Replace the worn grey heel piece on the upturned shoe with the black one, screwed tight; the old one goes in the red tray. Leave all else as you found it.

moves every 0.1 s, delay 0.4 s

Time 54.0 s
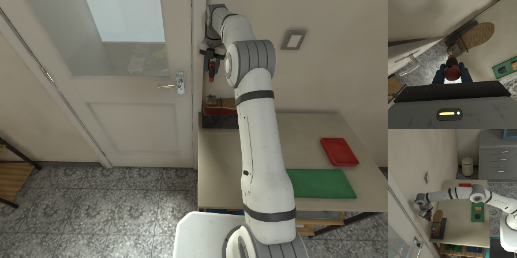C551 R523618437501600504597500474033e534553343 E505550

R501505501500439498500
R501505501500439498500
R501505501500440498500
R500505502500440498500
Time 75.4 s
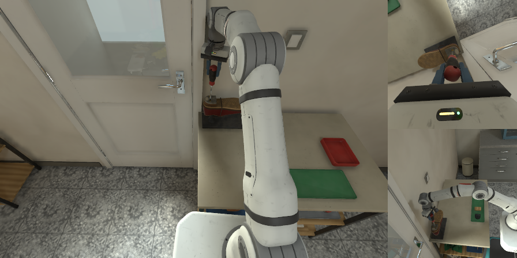C551 R524619431499600502414498550033e535548338 E505550

R499499498500562501500
R499500498500562502500
R499500498500562502500
R499500498500562502500
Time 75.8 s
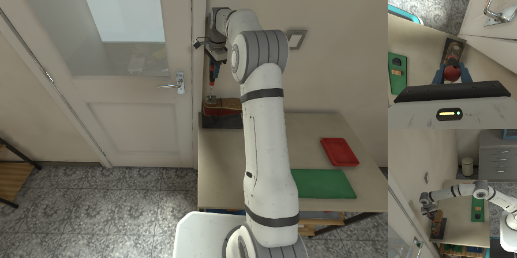C551 R524618430498600503484496599033e536546337 E505550

R498499499500562502500
R498500499500562502500
R498500500500562502500
R498500500500562502500
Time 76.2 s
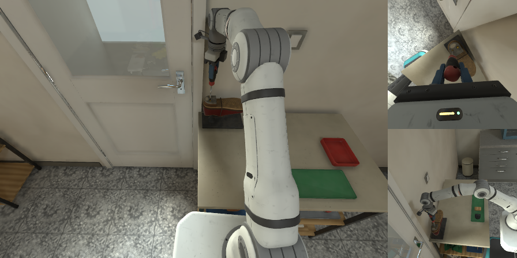C551 R524619430499600505566497575033e535545336 E505550

R498499500500562502500
R499499501500562502500
R499499501500562502500
R499500502500562502500
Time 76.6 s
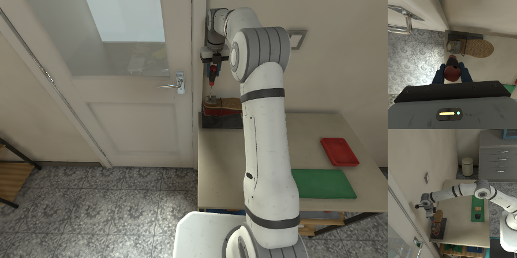C551 R523619430500600505600500497033e535545336 E505550

R500500502500562501500
R500500501500562501500
R500502501501559502500
R500504501501543501500
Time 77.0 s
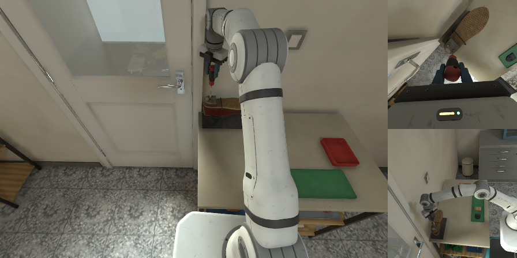C551 R522619430501600504561503421033e534546337 E505550

R501506501500525501500
R500505501500511500500
hold
R500505500500500500500
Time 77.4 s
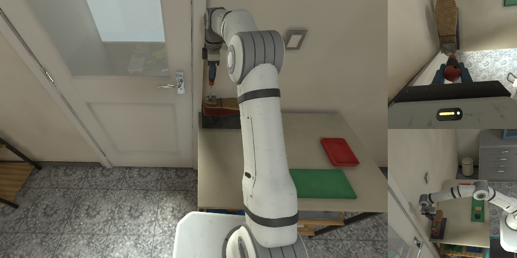C551 R523619431502600503482503402033e534547338 E505550

hold
R500505500500495500500
R500505500500475499500
R500505499500452499500
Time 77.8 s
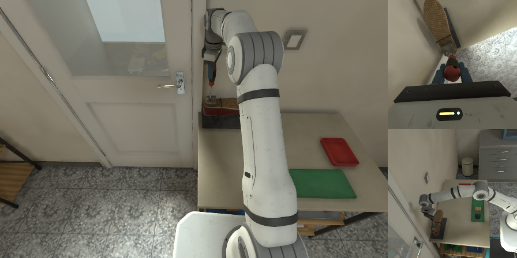C551 R522619431502600503467503406033e534548338 E505550

R500505499500439498500
R500505499500436498500
R500505499500436498500
R501505499500436498500
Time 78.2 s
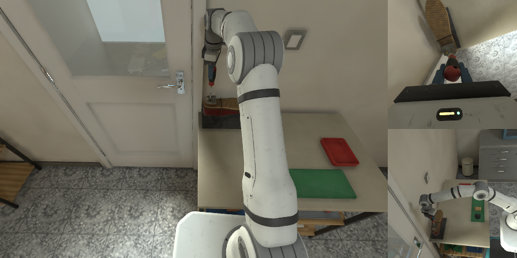C551 R522619431502600504488504401033e534547338 E505550

R501505499500436498500
R501505500500436498500
R502505500499436498500
R502505501499435498500
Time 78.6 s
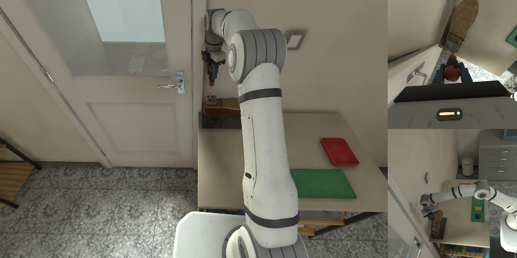C551 R523619430501600505569503428033e534545337 E505550

R502505501500435499500
R502505501500436499500
R501505501500436498500
R500505502500436498500
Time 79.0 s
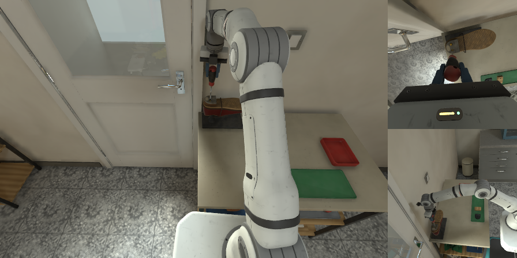C551 R523619430500600505600499509033e535545336 E505550

R500505502500436498500
R500505502500436498500
R500505502500435498500
R499505502500435498500
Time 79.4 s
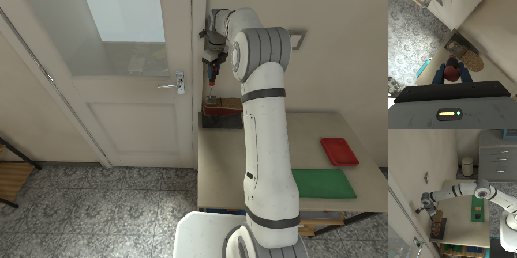C551 R524619430499600505555497583033e536545337 E505550

R499505502499436498500
R499505502499436498500
R498505502499436498500
R498504501500439498500
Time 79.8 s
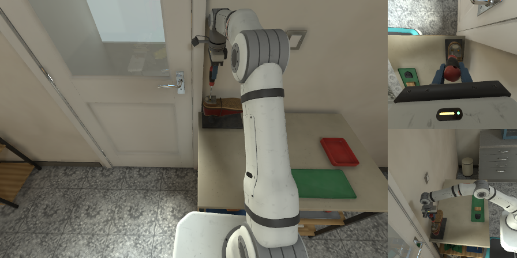C551 R524619431499600504469496595033e536547338 E505550

R499501500500458499500
R500497500500483500500
R501496500500517501500
R501497499500545501500
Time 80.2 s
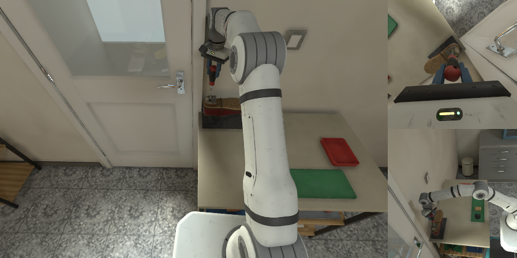C551 R524619431500600502407499537033e535548339 E505550

R501499498500559502500
R501500498500562502500
R501499498500562502500
R500500498500562501500
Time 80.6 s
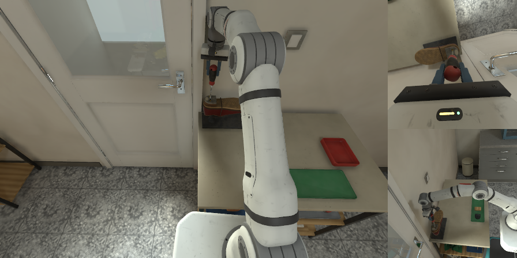C551 R524618431499600502405499531033e535548338 E505550

R500500498500562501500
R499500498500562502500
R499499498500562502500
R499499498500562502500
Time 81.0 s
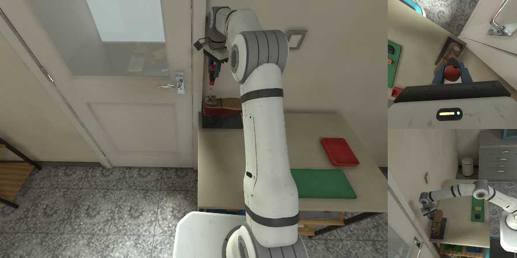C551 R524618430498600503463496593033e536546337 E505550

R499499498500562502500
R498500499500562502500
R498500499500562502500
R498500500500562502500
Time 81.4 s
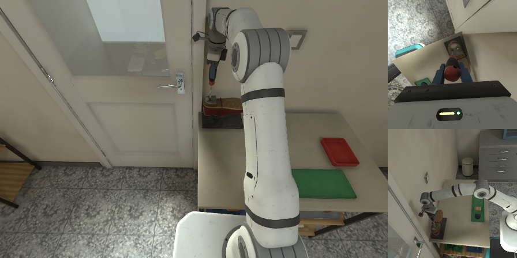C551 R524618430499600504548497588033e535545336 E505550

R498499500500562502500
R499499500500562502500
R499500501500562502500
R499500501500562502500
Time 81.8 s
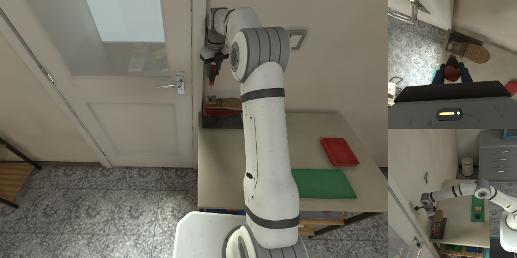C551 R523618429500600505598499519033e535545336 E505550

R499499502500562502500
R499499501501562502500
R500501501501562501500
R501502501500559501500
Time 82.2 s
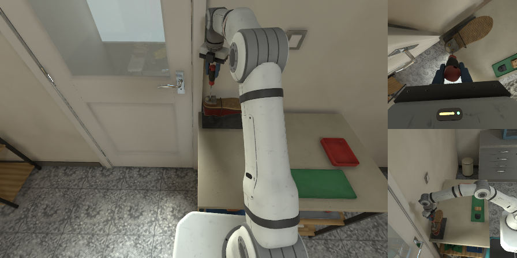C551 R523618430501600504577502436033e534546336 E505550

R500504501500543501500
R500506501500525501500
R500505500500511500500
hold
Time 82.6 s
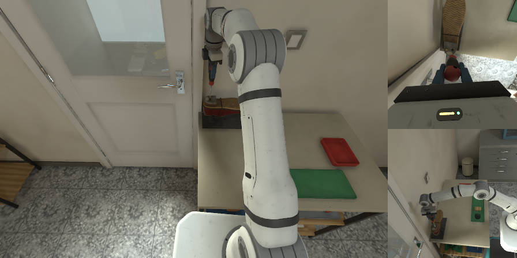C551 R522618430502600504500504400033e534547338 E505550

hold
hold
R500505499500475500500
R500505499500450499500
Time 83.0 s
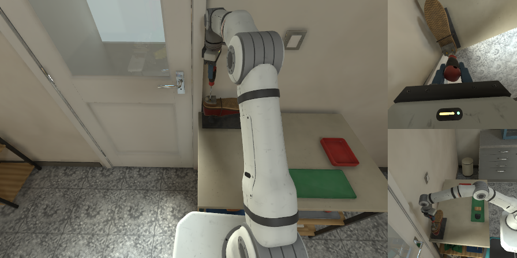C551 R522619431502600503467504406033e534547338 E505550

R500505499500437498500
R500505499500436498500
R501505499500436498500
R501505499500436498500
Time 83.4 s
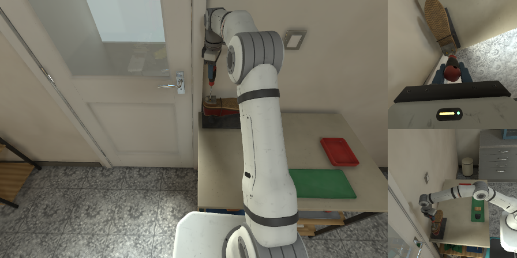C551 R523619431502600504488504401033e534547338 E505550

R501505500500435498500
R501505500500435498500
R501505500500436498500
R501505500500436498500
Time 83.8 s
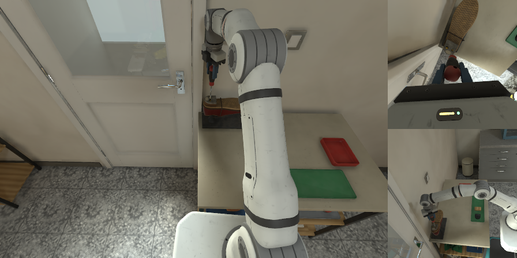C551 R523619430501600505569503428033e534545337 E505550

R501505501500436498500
R502505501499436498500
R501505502499436498500
R501505502500435498500
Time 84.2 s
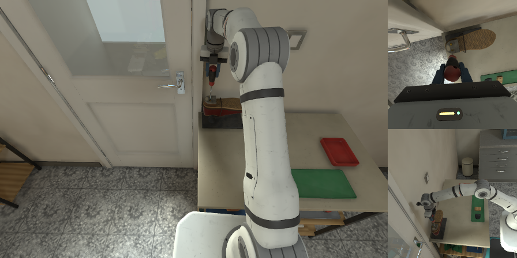C551 R523619430500600506600499509033e535544336 E505550

R501505502500435498500
R501505502500436498500
R500505502499436498500
R499505502500436498500
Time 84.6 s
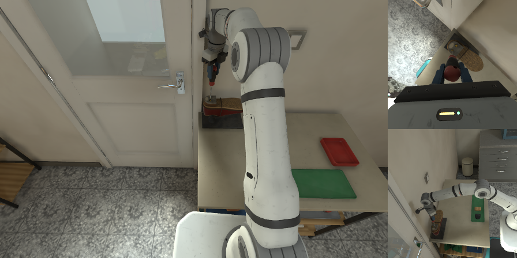C551 R524619430499600505555497583033e535545337 E505550

R499505502500436498500
R499505502500436498500
R498505502499435498500
R498504501499439498500
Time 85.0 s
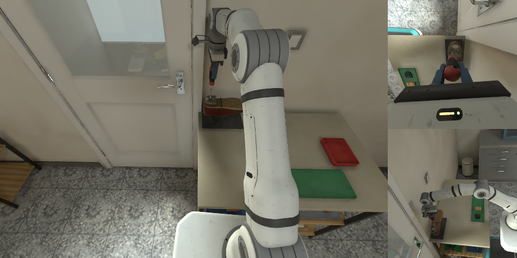C551 R524619431498600503470496595033e536547338 E505550

R499501500500458499500
R500497500500483500500
R501497500500517501500
R501497499500545501500
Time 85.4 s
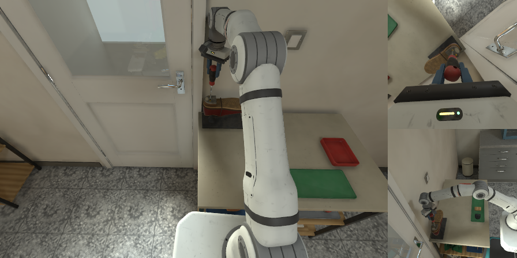C551 R524619431499600502407499536033e535548339 E505550

R501499498500559501500
R501499498500562502500
R500500498500562502500
R500500498500562502500
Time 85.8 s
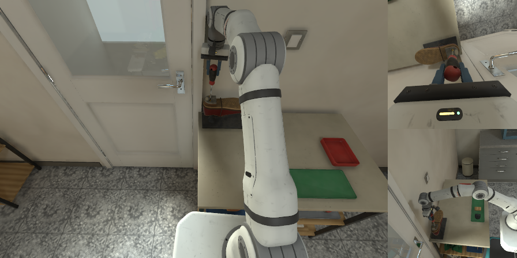C551 R524618431499600502405499531033e535548338 E505550

R500499498500562501500
R500499498500562502500
R499499498500562502500
R499500498500562502500
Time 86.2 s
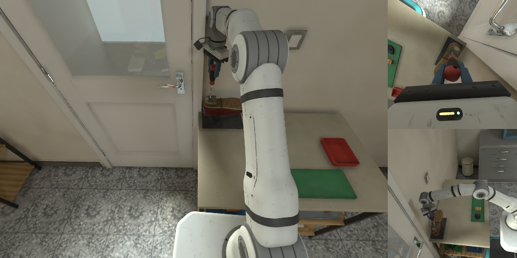C551 R524618430498600503463497593033e536546337 E505550

R498499499500562502500
R498500499500562502500
R498500499500562502500
R498500499500562502500
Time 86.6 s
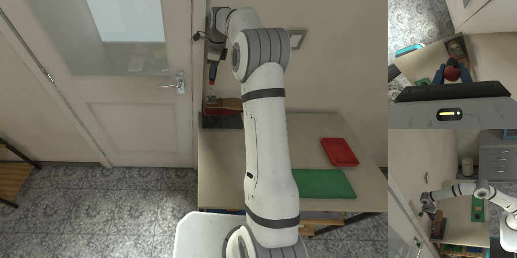C551 R524618430499600504548497588033e535545336 E505550

R498499500500562502500
R499499500500562502500
R499500501500562502500
R499500501500562502500
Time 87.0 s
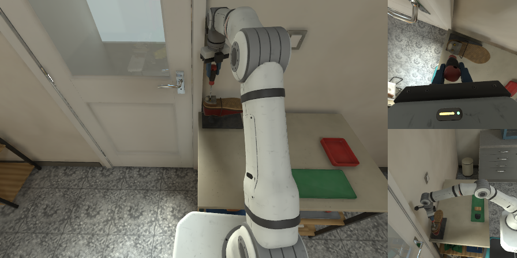C551 R523618429500600505598499519033e535544335 E505550

R499499502500562502500
R500499502500562502500
R500501501500562502500
R501502501501559501500
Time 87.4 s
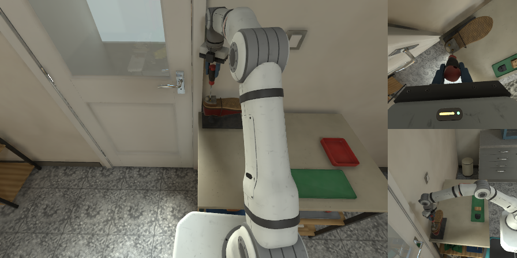C551 R523618430501600505577502436033e534545336 E505550

R501504501501544501500
R500506501500525501500
R500505501500511500500
hold
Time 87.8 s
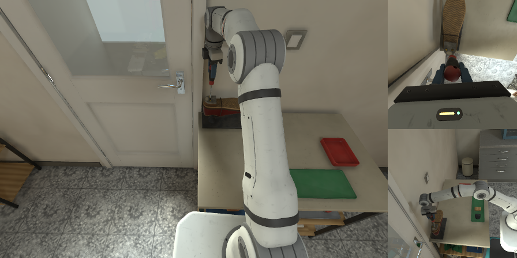C551 R523618430502600503500503400033e534547337 E505550

hold
hold
R500505499500474499500
R500505499500449499500
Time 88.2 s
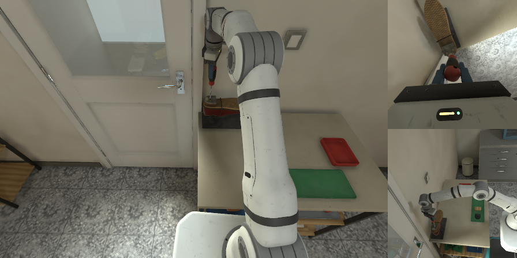C551 R523619431502600503467503406033e534548338 E505550

R500505499500437498500
R500505499500437498500
R500505499500436498500
R501505499500436498500
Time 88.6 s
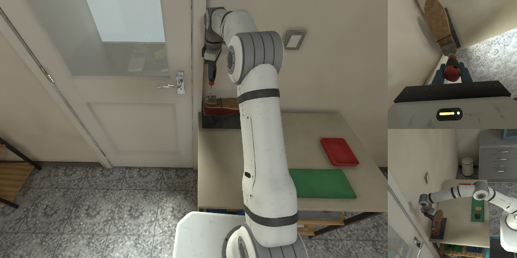C551 R522619431502600503488504401033e534547338 E505550

R501505499500435498500
R501505500500435498500
R501505500500436498500
R502505501500436498500
